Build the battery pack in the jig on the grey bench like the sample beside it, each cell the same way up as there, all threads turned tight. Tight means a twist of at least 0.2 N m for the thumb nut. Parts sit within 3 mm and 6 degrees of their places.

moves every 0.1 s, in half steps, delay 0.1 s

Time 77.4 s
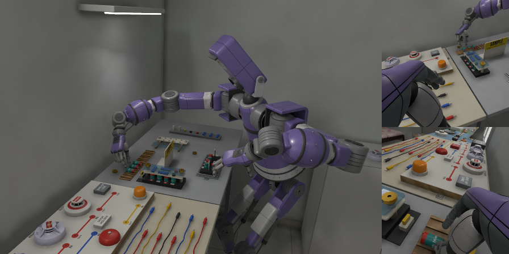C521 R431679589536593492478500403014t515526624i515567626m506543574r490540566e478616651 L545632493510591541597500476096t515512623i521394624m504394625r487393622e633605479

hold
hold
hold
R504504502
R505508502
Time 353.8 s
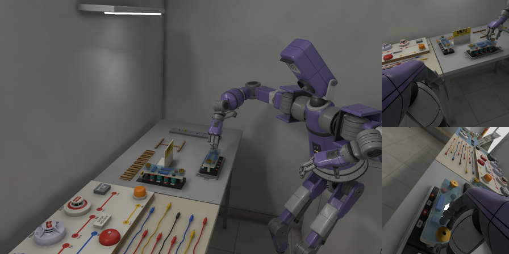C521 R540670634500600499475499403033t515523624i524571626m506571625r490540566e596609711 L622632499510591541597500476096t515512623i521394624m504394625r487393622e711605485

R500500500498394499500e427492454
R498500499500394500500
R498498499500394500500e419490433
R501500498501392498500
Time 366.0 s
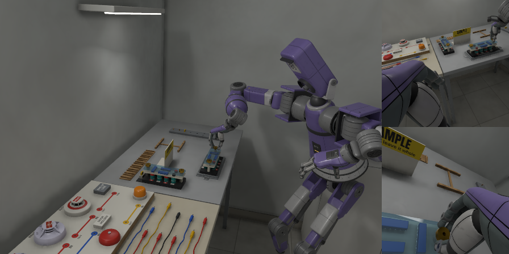C521 R540670633498600501419498559022t515528624i524563626m507566626r490543556e571607691 L622632499510591541597500476096t515512623i521394624m504394625r487393622e711604485

R501498503500396500500t500495500i499508500m500506499r500499504
R501500503500390500500i500506500m500504499r500498506
R499500502498392499500t500498500r500497507
R501500503498398499500r500499506
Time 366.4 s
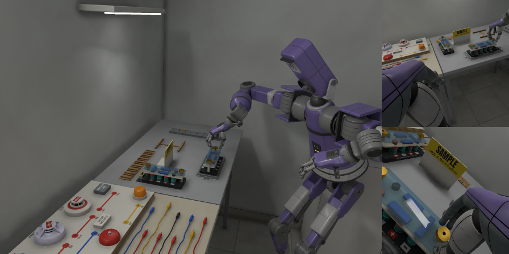C521 R541670634499600500401499489033t515523624i524570626m507571625r490541560e588609706 L622632499510591541597500476096t515512623i521394624m504394625r487393622e711604485

R499498502497408501500r500500504
R497498503497414501500e534502513
R497498503497418501500r500500501
R497498501497420501500r500500501
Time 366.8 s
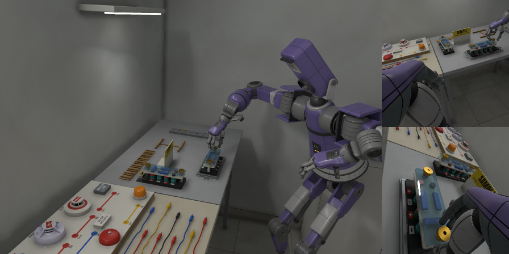C521 R541670634500600499429499430033t515523624i524570626m507571625r490540565e600609712 L622632499510591541597500477096t515512623i521394624m504394625r487393622e711604485

R497500501498422499500
R498500499498414499500
R500500500500406500500
R498498499497398501500
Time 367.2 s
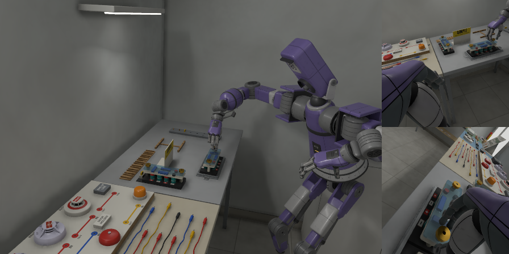C521 R540670634500600499481499402033t515523624i524570626m507571625r490540566e596609710 L622632499510591541597500476096t515512623i521394624m504394625r487393622e711604485

R499498497498392499500e418492448
R501500498500390500500
R498498499500388500500
R500502500501390498500
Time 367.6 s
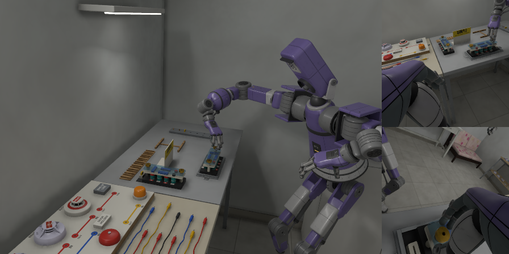C521 R540670634501600498556498417033t515523624i524570626m507571625r490540566e580607700 L622632499510591541597500476096t515512623i521394624m504394625r487393622e711604485

R500500500500390500500e435492425
R500502500502390501500
R498502499502388501500
R498502499502414501500
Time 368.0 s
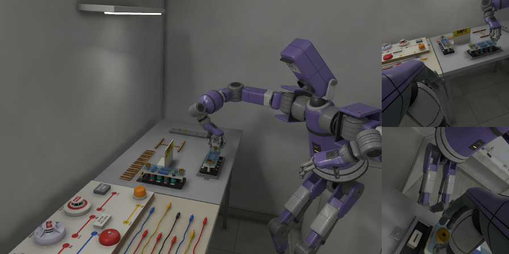C521 R540670634502600499599498483033t515523624i524570626m507571625r490540566e567606684 L622632499510591541597500476096t515512623i521394624m504394625r487393622e711605485

R500502500502454501500
hold
hold
hold
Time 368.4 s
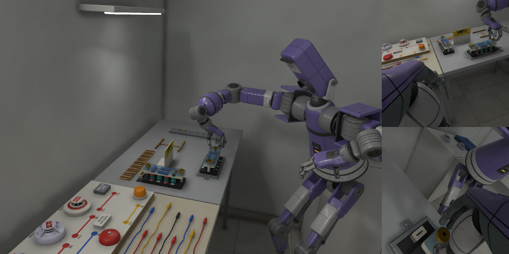C521 R540670634502600500599498513033t515523624i524570626m507571625r490540566e563607678 L622632499510591541597500476096t515512623i521394624m504394625r487393622e711605485

R500500500502502501500t500505500i500494500m500495500
hold
R500500500500504500500t500505500i500494500
Rt500505500i500494500m500495500
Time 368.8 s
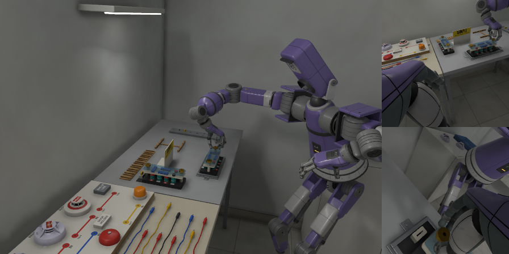C521 R540670634502600501599498512024t515527624i524565626m507567625r490540566e563607678 L622632499510591541597500476096t515512623i521394624m504394625r487393622e711605485

R500500500500504500500t500504500i500494500m500495500
R500500500500510500500t500504500i500494500m500498500e501496503
R500502500500544500500t500503499i499498499e512496521
R500502500500578500500t501508497i499497498m499497498r500500498
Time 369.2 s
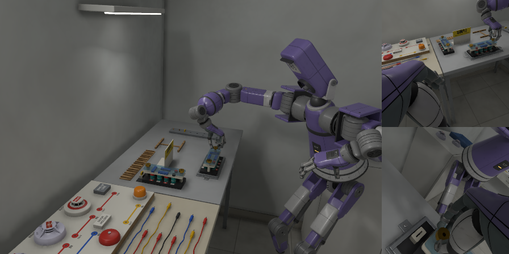C521 R540670634502600500600498505019t515529625i525562626m507565626r490540566e563606678 L622632499510591541597500476096t515512623i521394624m504394625r487393622e711605485

R500502500500600500500t501510497i498495498m499495498r500500497
R500500500500606500500t501507498i499495498m500496498
R500500500499608502500m500497499r500500497
R500500500499608502500t501507498r500500497
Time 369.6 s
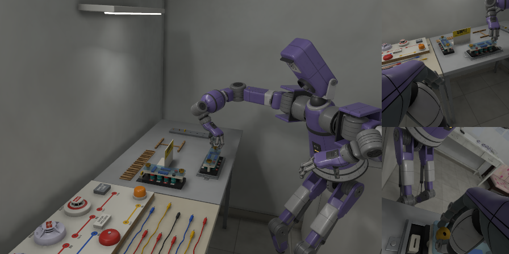C521 R540670634502600500578498437018t515530624i524562625m506564625r490540563e571608690 L622632499510591541597500476096t515512623i521394624m504394625r487393622e711604485

R501500503500610500500t502509498m500496499
R500500500500608500500t502510498i498494499r500500497
R500500500500604500500i498494498m500495498
R502500501499598502500r500501497
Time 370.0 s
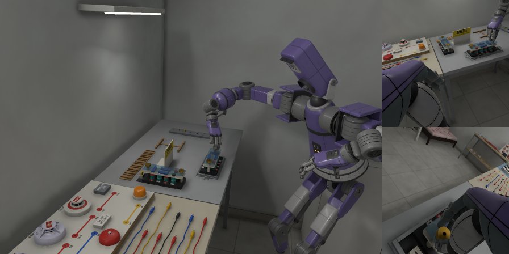C521 R540670634501600499509499400018t515530624i524562626m506564625r490540560e586608705 L622632499510591541597500476096t515512623i521394624m504394625r487393622e711604485

R500502500499590502500i499493498e557504530
R500502500499582502500r500501498
R502500501500580500500
R502502501500580500500
